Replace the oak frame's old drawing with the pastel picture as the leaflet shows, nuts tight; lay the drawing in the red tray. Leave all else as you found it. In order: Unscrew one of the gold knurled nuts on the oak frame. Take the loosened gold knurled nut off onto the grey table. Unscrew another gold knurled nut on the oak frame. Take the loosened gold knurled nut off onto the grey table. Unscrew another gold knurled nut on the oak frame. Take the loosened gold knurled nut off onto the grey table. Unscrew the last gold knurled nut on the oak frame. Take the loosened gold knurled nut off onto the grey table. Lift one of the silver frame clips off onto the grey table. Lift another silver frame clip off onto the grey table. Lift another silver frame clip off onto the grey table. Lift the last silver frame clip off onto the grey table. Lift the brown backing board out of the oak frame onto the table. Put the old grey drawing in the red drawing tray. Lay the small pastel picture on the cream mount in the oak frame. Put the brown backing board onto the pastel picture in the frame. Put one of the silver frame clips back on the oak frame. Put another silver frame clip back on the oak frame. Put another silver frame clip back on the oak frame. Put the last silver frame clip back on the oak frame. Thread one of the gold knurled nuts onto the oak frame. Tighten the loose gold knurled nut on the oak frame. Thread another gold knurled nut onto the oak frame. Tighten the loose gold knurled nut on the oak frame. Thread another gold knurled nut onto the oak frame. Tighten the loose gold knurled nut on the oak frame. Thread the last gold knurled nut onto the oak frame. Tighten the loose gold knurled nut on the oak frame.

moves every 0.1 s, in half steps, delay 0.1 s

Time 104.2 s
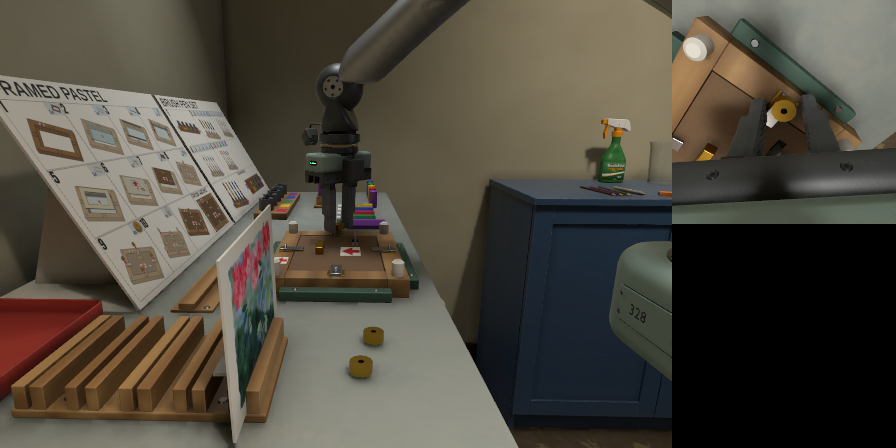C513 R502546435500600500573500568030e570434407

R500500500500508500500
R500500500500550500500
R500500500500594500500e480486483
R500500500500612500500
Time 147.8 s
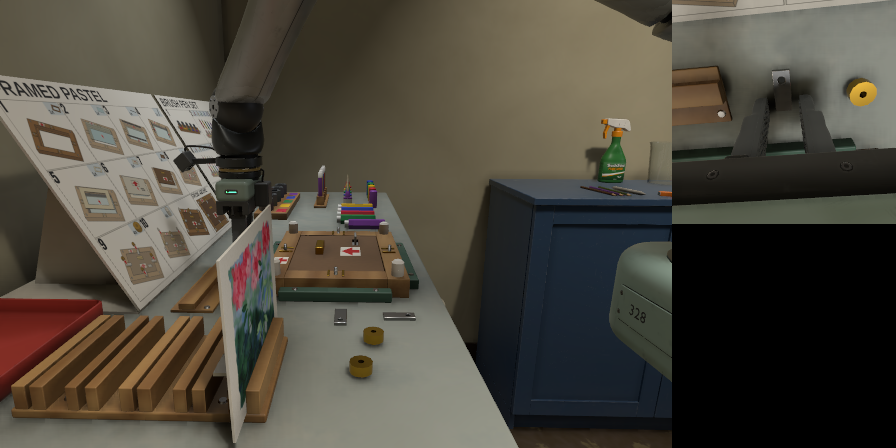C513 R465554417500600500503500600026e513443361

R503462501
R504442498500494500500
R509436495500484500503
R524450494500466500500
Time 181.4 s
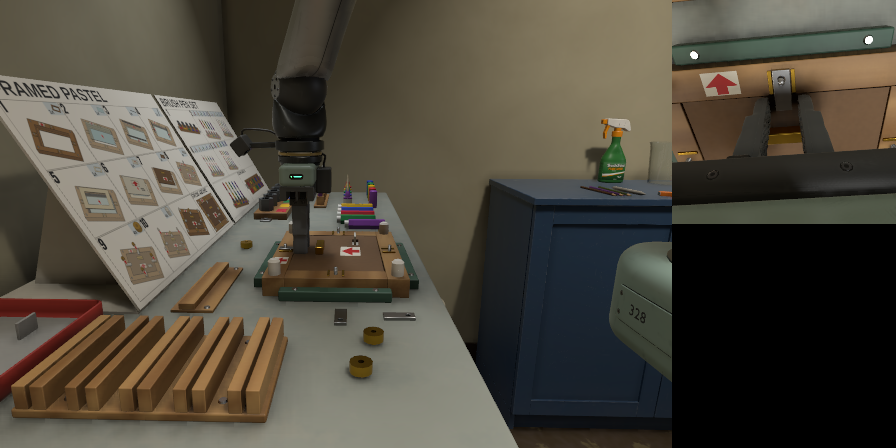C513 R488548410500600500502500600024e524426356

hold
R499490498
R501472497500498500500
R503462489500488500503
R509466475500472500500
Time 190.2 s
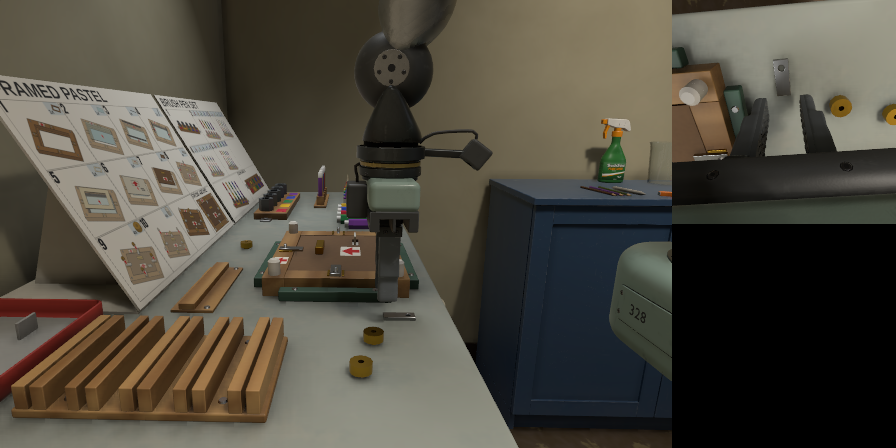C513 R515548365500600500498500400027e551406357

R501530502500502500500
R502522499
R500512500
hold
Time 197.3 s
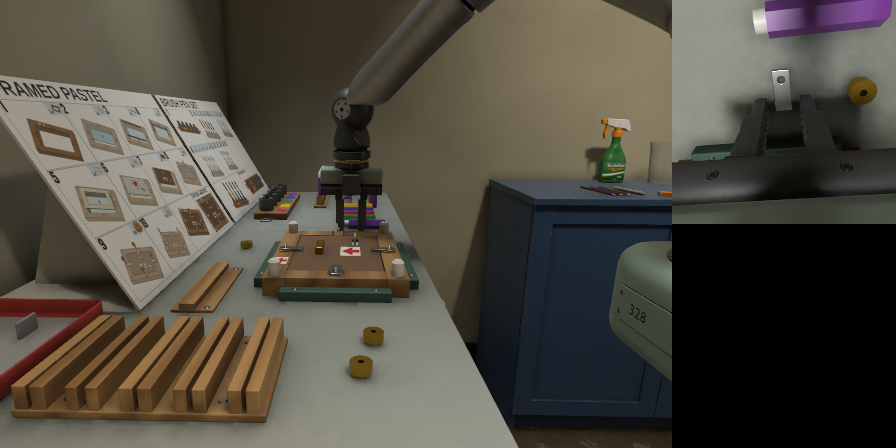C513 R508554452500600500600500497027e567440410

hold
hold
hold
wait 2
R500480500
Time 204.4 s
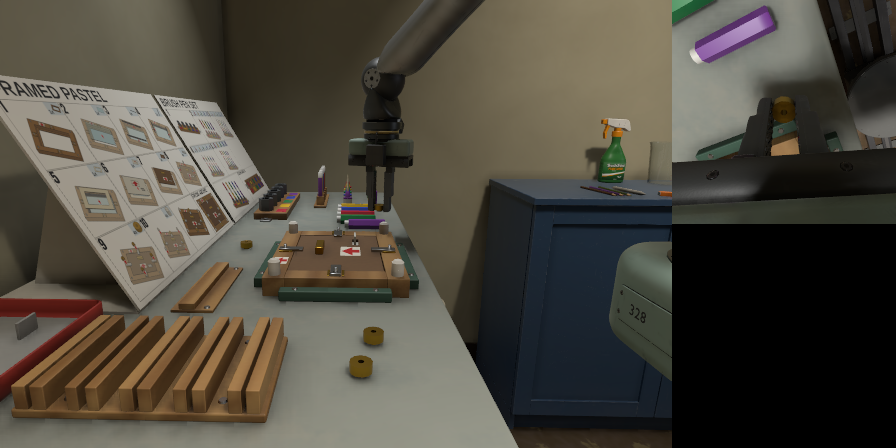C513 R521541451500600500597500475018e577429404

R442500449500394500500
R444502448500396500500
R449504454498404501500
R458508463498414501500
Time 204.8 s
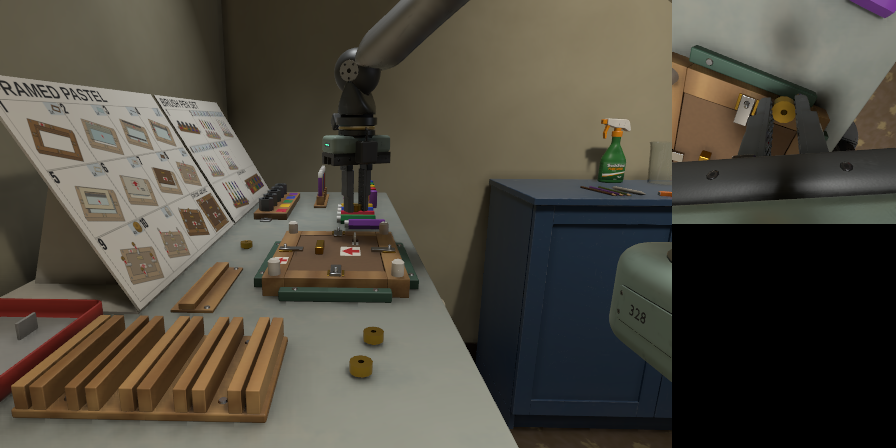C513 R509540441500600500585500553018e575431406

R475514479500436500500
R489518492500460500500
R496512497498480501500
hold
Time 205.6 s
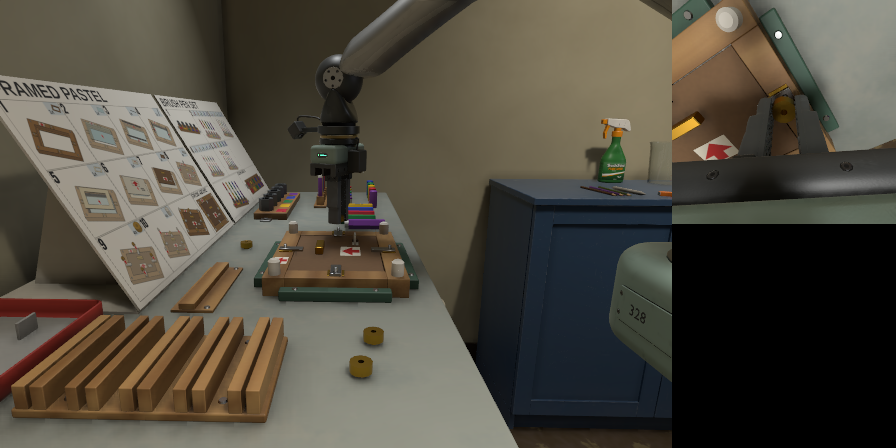C513 R502543435500600499546501589018e574436409

R498512501
R498512501
R500508500
R501506502502508499500
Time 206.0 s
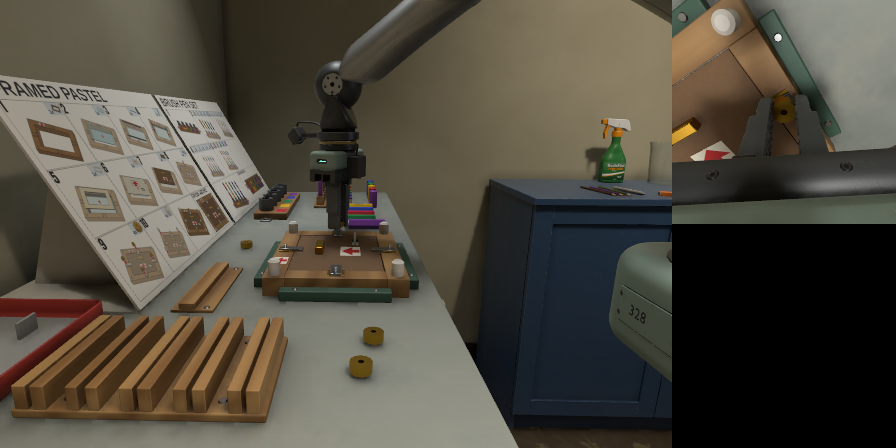C513 R502546435500600499546501589018e573437410

R500506500502550499500
R498502501500592500500e481484485
R498500501500610500500
R498500501502614499500
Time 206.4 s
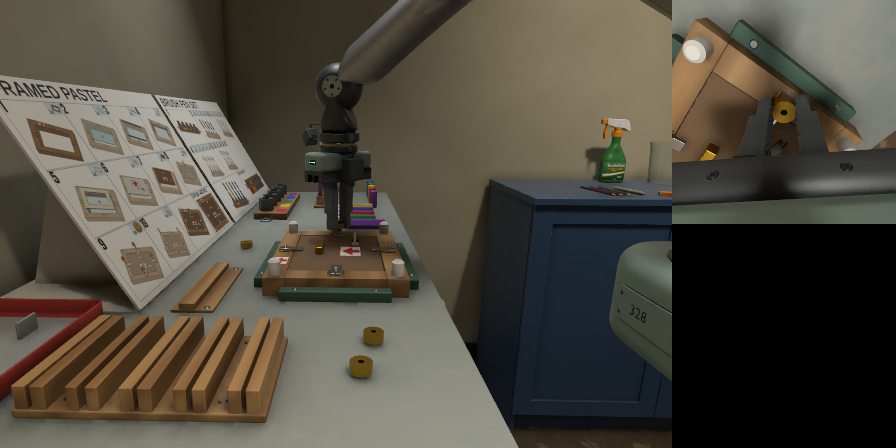C513 R502546435500600499582500558018e570435408

R498500501502614499500
R498500501500614500500
R498500501502614499500
R498500501502614499500
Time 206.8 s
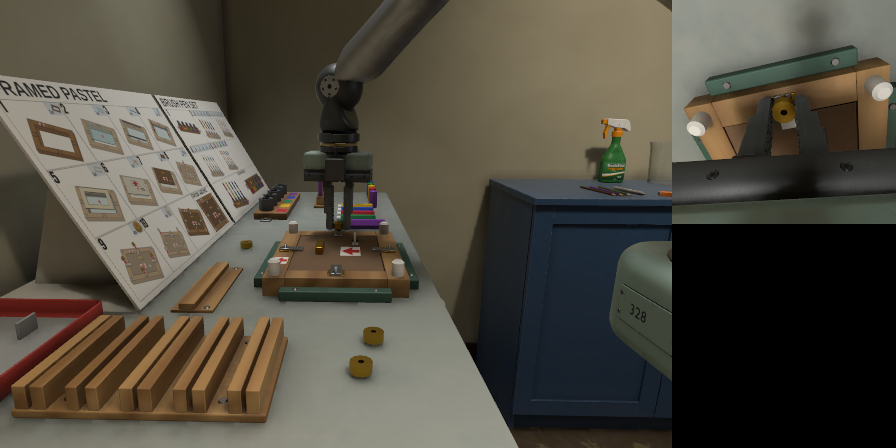C513 R502546435500600499596500474018e564430402

R498500501500614500500
R498500501500614500500
R500500500502614499500e472492476
R500500500500614500500
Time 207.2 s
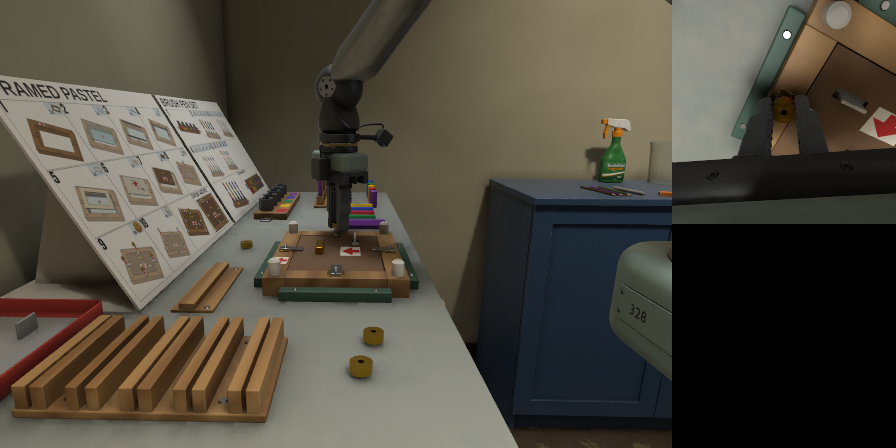C513 R502546435500600500541500409018e557427396

R500500500500614500500
R500500500499614498500
R500500500499614498500
R500500500500614500500
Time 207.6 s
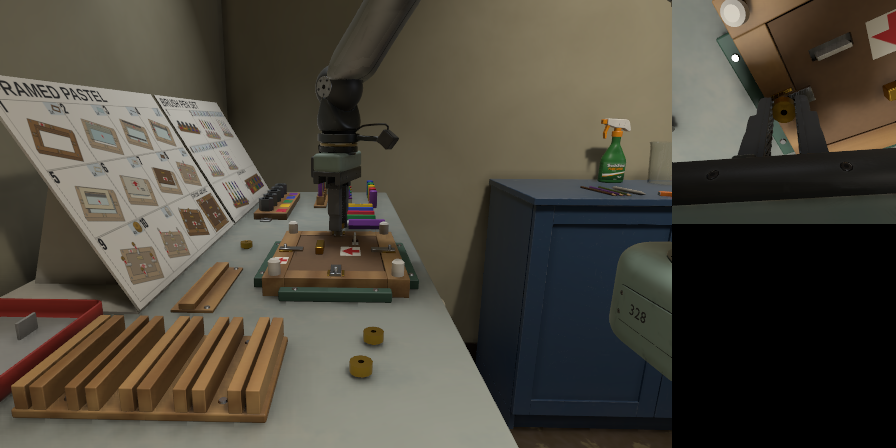C513 R502546435500600500455500411018e550426390

R500500500500614500500
R500500500499612498500
R500500500500612500500
R500500500500614500500
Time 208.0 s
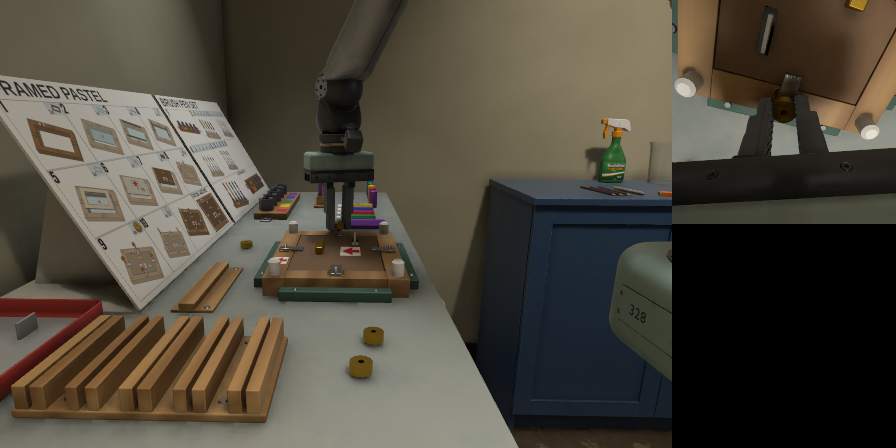C513 R502546435500600500403500477018e543425384

R500500500499614498500
R500500500502614499500
R500500500502614499500
R500500500500614500500
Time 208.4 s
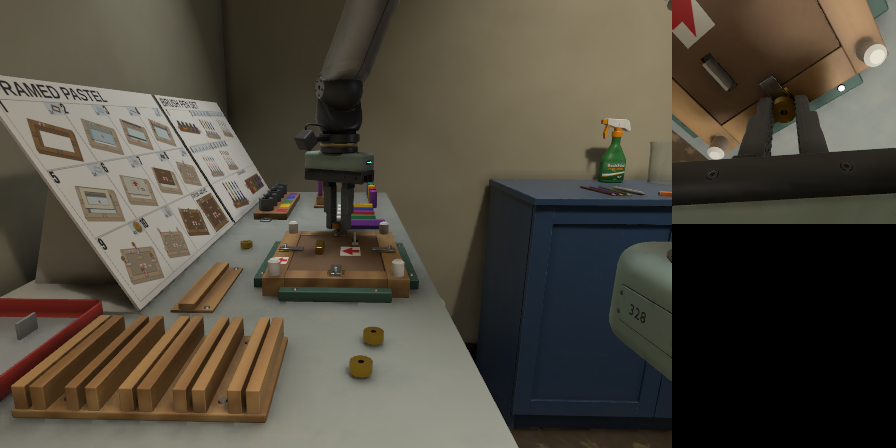C513 R502546435500600500421500561018e536426378

R500500500500614500500e472510476
R500500500500612500500
R500500500500612500500
R498500501499614498500
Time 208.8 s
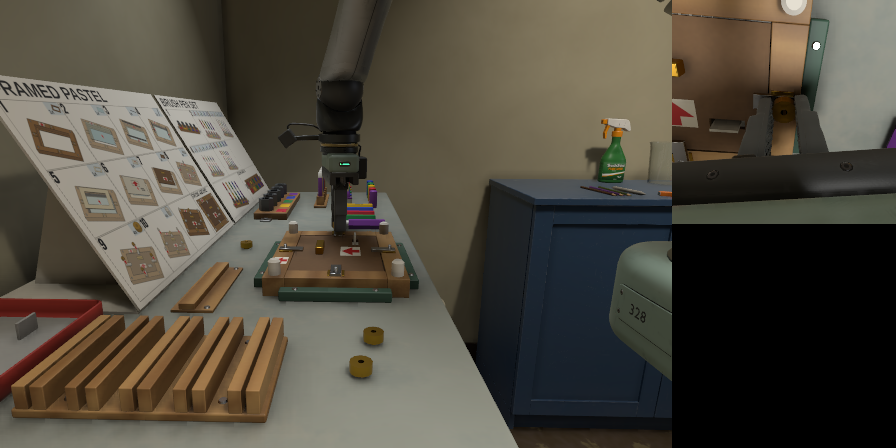C513 R502546435500600500496500600018e529429372

R498500501499614498500
R498500501502608499500
R498500501502586499500
R498500501500560500500
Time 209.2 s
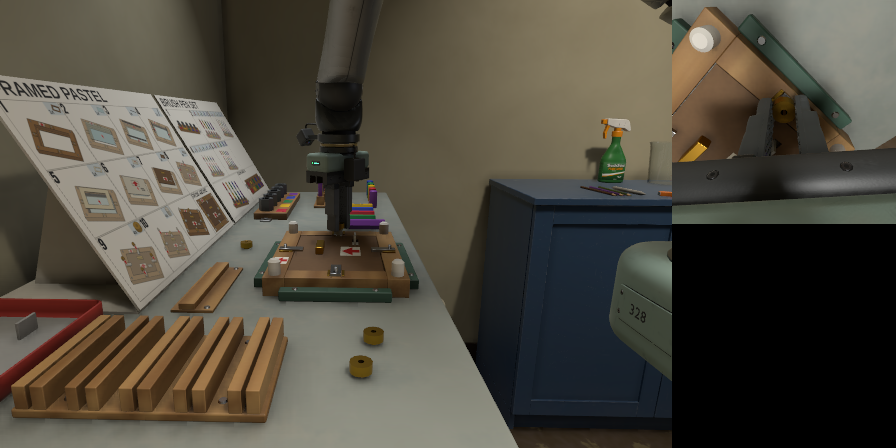C513 R502546435500600500571500570018e522433366

R498500501500532500500
hold
hold
R500500500
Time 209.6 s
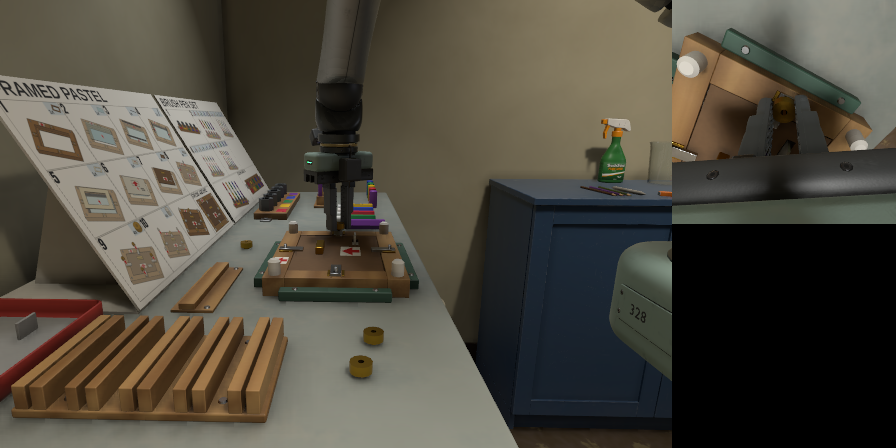C513 R502546435500600500584500554018e520435364

hold
hold
R500500500500500500500
R500500500500500500512
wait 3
R500500500500498500500
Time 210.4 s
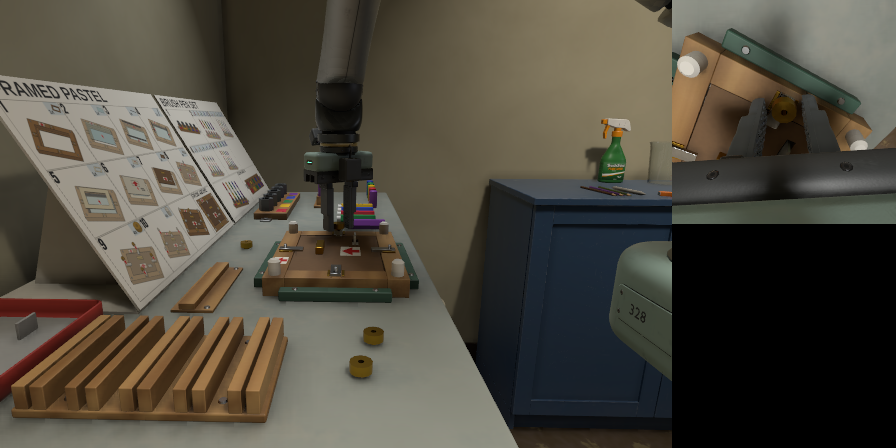C513 R502546435500600500584500554030e520435364

R500500500500460500500
R500500500500412500500
R500498500500390500500
R499498498500386500500
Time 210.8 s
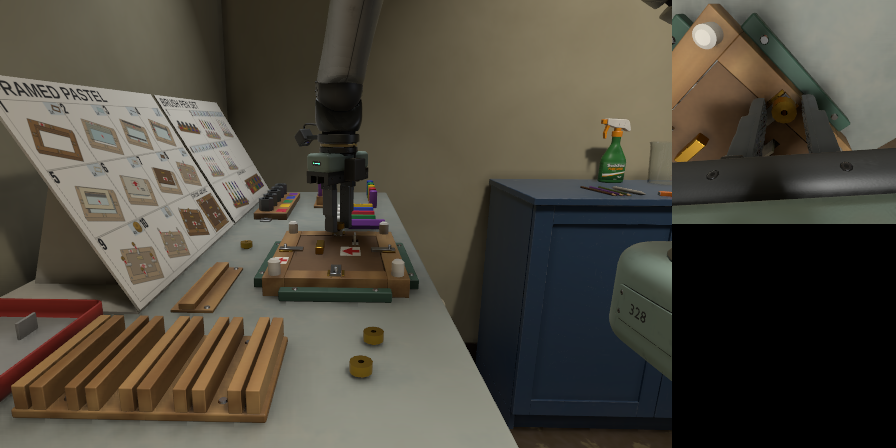C513 R502546435500600500553500585030e522433366

R500500500500386500500
R501500502500386500500
R500500500498384501500
R499500498498384501500
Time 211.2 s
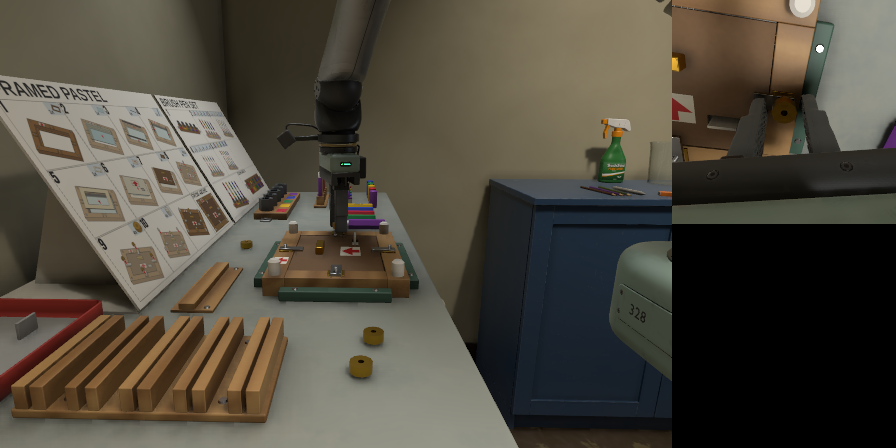C513 R502546435500600500468500595030e529429372

R500500500500386500500
R500500500500386500500
R500500500498386501500
R500500500498386501500
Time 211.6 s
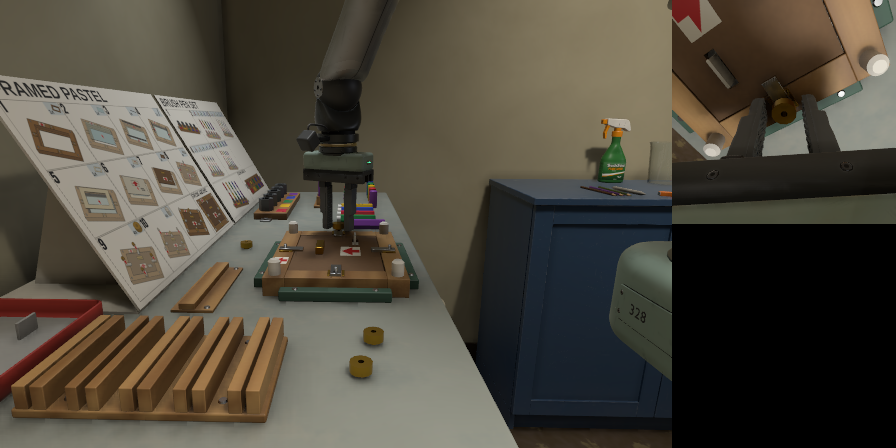C513 R502546435500600500406500535030e535426377

R500498500500386500500
R500500500500384500500
R500500500500384500500
R500500500500386500500e537500532
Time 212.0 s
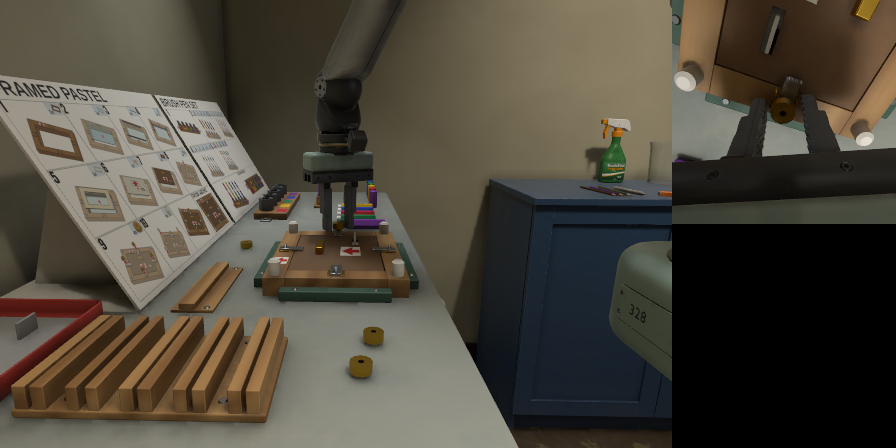C513 R502546435500600500414500449030e542425383

R500500500500386500500
R501500502498386501500
R500500500498386501500
R500500500500386500500
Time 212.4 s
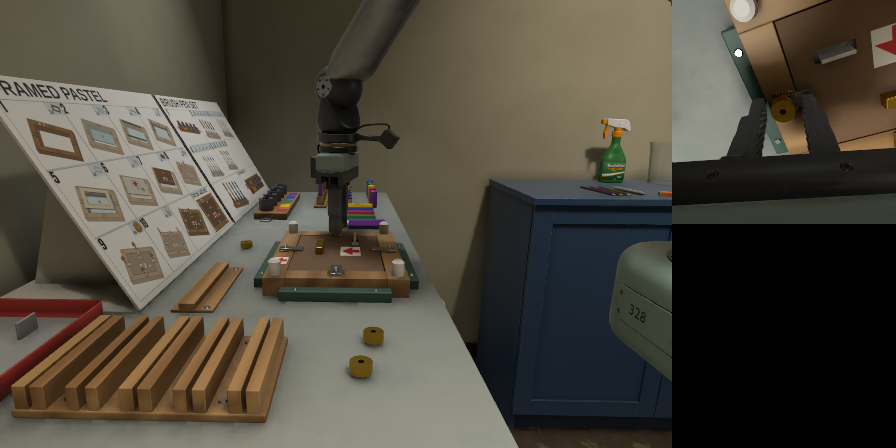C513 R502546435500600500485500401030e550425390

R500500500500386500500
R500500500500386500500
R500502500500386500500
R499502498500386500500
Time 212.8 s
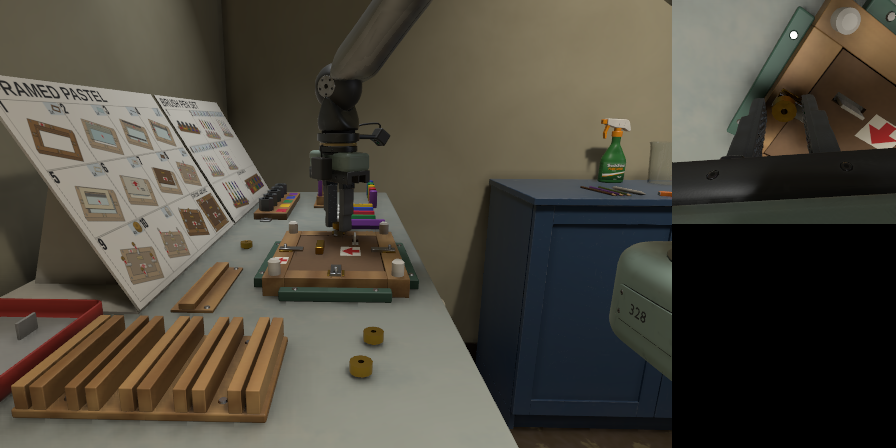C513 R502546435500600500567500426030e557427396

R500500500500386500500
R502500499500384500500
R500500500498384501500
R500500500498388501500
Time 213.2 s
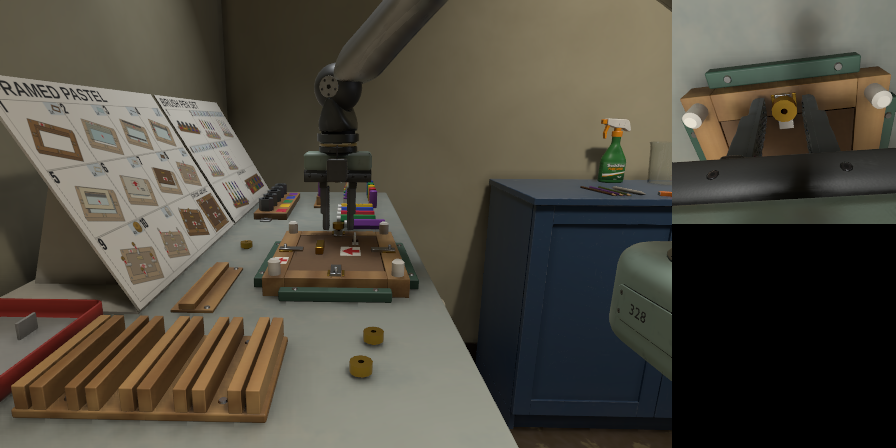C513 R502546435500600500600500506030e564430402

R500500500500408500500e529520525
R500500500500434500470
R500500500500464500500
R500500500
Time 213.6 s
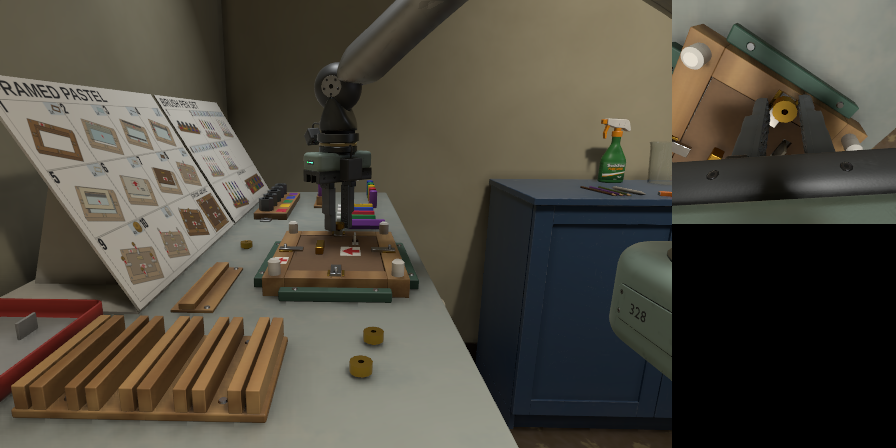C513 R502546435501600500577500563019e570434407

hold
R499500498501504502500
R499500498500540500500
R499500498500586500500
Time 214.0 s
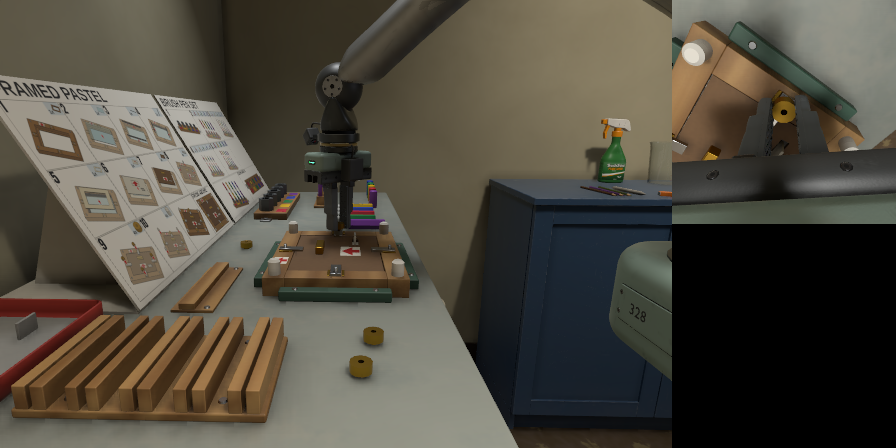C513 R502546435500600500579500561018e570434407

R499500498500610500500
R499500498500616500500
R499500498500616500500
R499500498500614500500
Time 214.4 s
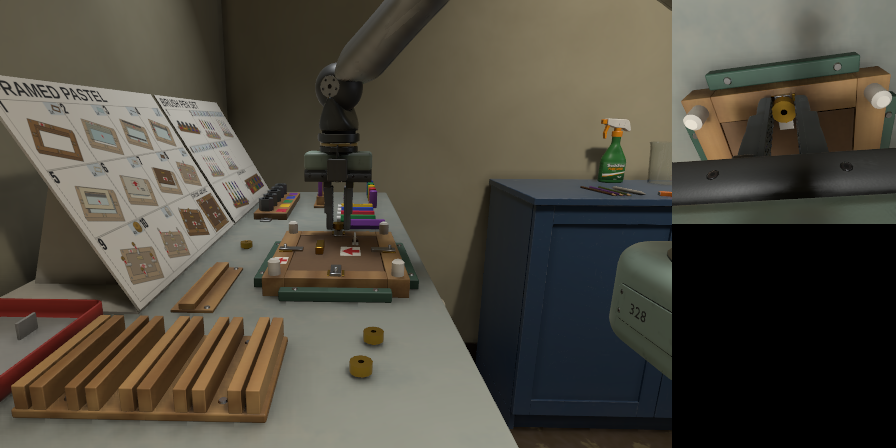C513 R502546435500600500598500482018e564430402

R499500498500614500500
R499500498500614500500
R499500498500616500500
R499500498500616500500
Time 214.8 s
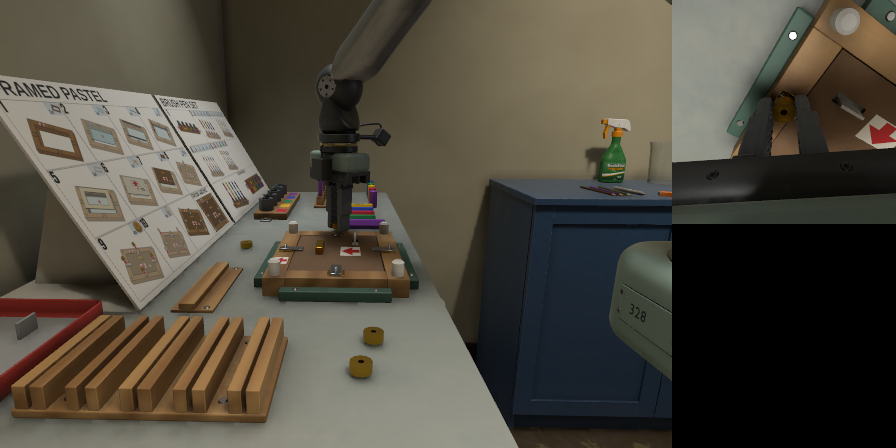C513 R502546435500600500548500413018e557427396

R499500498500614500500
R499500498500614500500
R499500498500614500500
R499500498500616500500e473500478
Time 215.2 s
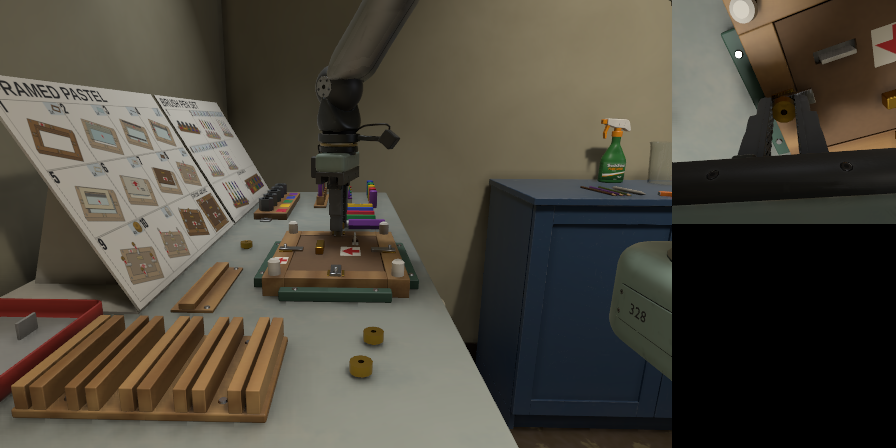C513 R502546435500600500463500407018e550425389

R499500498500616500500
R499500498500614500500
R499500498500614500500
R499500498500614500500
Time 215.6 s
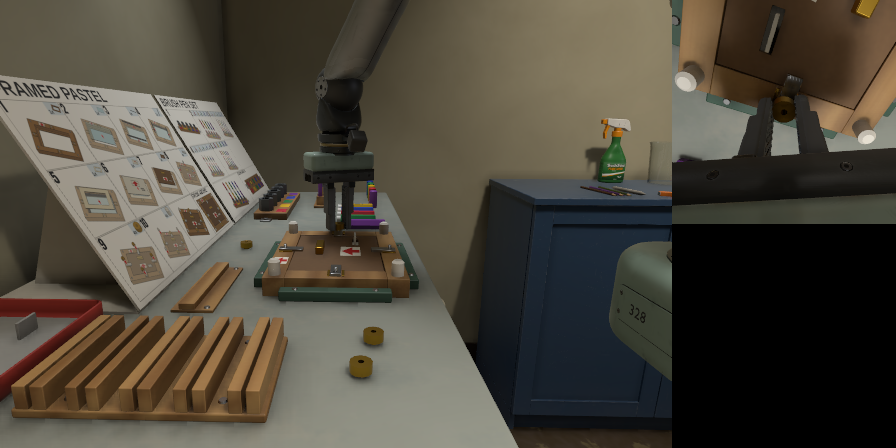C513 R502546435500600500404500471018e543425384

R499500498500614500500
R499500498500616500500
R499500498500616500500
R499500498500614500500
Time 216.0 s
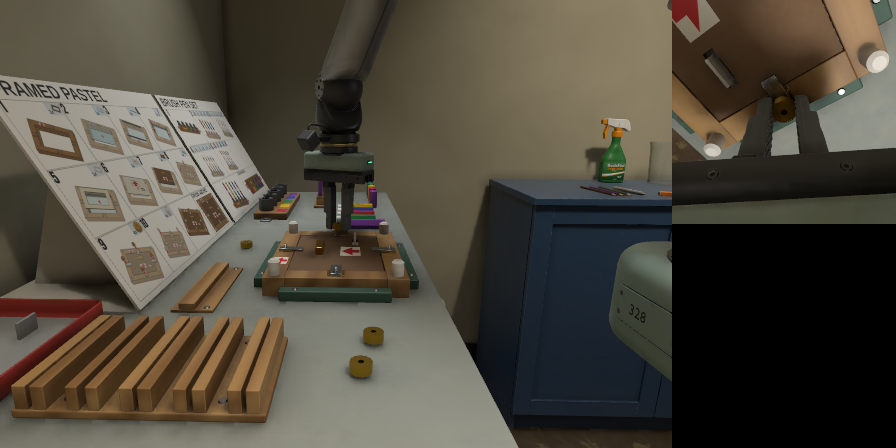C513 R502546435500600500417500556018e536426378

R499500498500614500500
R499500498500616500500
R499500498500616500500
R499500498500614500500
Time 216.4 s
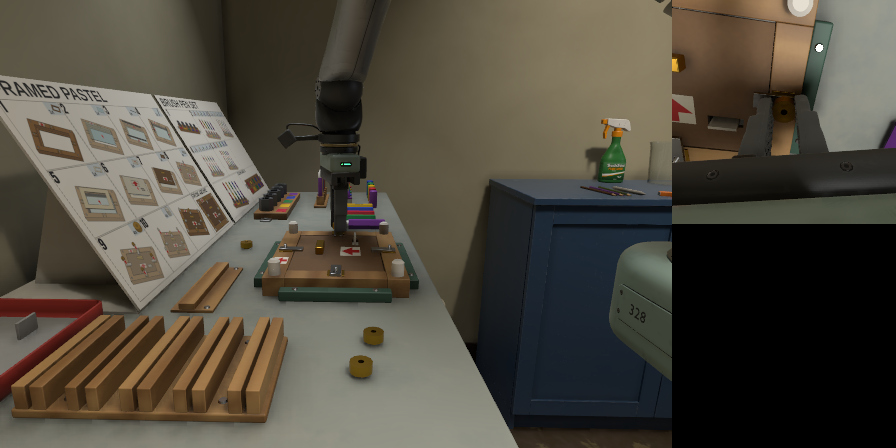C513 R502546435500600500491500600018e528429371

R499500498500614500500e473516478
R499500498500612500500
R499500498500592500500
R499500498500566500512
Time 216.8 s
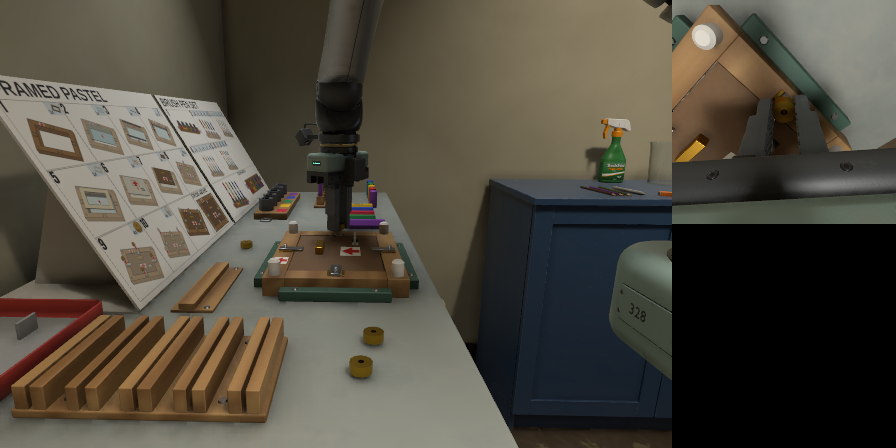C513 R502546435500600500569500572018e522433366

R499500498500536500500
R501500502500512500500
R501502502
hold
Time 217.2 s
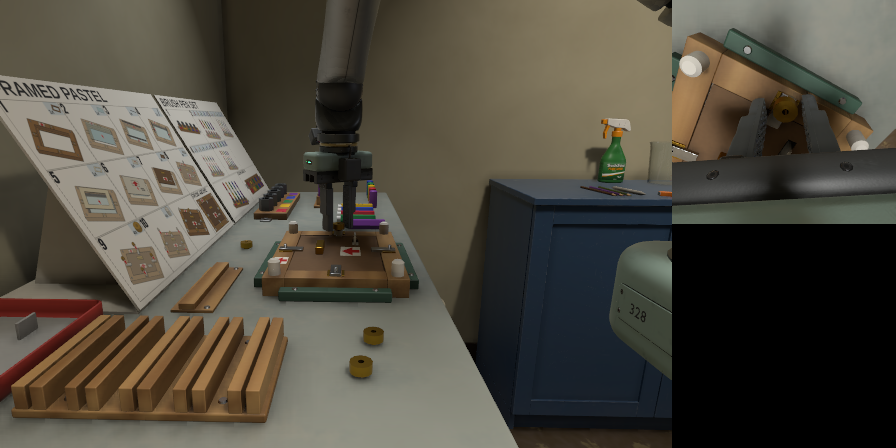C513 R502546435500600500584500554030e520435364

hold
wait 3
R501500502
hold
hold
